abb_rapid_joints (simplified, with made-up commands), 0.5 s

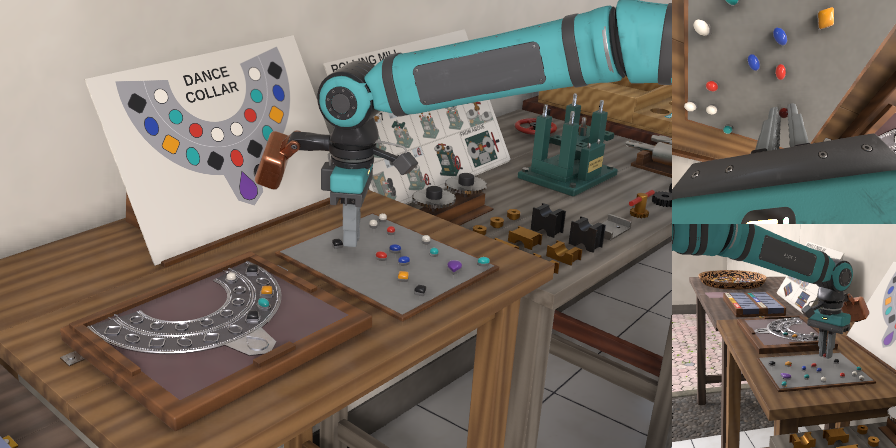R joints -3 13 95 0 72 -13, 774 37 861, 0 0 -100, -28 96 0, 12. Camera 255 1126 1450, 40 -81 -43, -89 -45 1
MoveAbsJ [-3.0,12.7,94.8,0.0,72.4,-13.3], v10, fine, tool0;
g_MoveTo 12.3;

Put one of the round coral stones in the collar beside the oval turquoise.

MoveAbsJ [-4.2,12.9,92.8,0.0,74.3,-12.1], v20, fine, tool0;
g_MoveTo 0.0;
